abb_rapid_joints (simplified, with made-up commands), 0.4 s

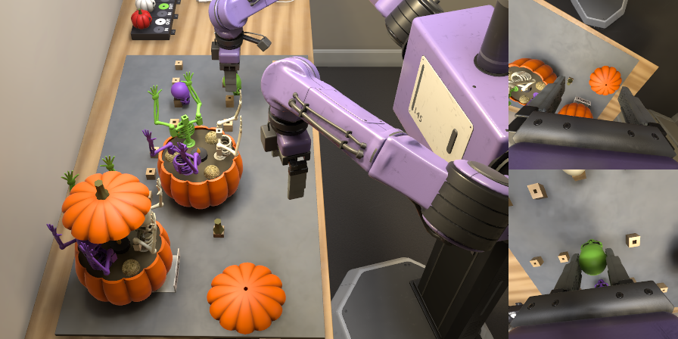R joints 130 90 40 106 -65 -96 61, 426 -475 96, 1 -1 -100, 27 96 0, 43. L joints 129 21 70 101 96 97 -138, 424 16 292, 0 0 -100, 0 100 0, 94. Torso joints 772. Base. Camera 638 666 1100, -15 -63 -76, -97 25 -2
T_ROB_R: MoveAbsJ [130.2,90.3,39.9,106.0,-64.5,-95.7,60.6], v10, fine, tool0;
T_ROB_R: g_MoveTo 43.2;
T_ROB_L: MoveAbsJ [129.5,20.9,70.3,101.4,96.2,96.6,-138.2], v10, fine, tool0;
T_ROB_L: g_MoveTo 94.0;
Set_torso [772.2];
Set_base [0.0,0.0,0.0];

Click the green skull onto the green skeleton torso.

T_ROB_R: MoveAbsJ [137.8,87.9,47.6,106.2,-48.9,-115.5,63.8], v300, fine, tool0;
T_ROB_R: g_MoveTo 30.3;
T_ROB_L: MoveAbsJ [129.5,20.9,70.3,101.4,96.1,96.6,-138.2], v10, fine, tool0;
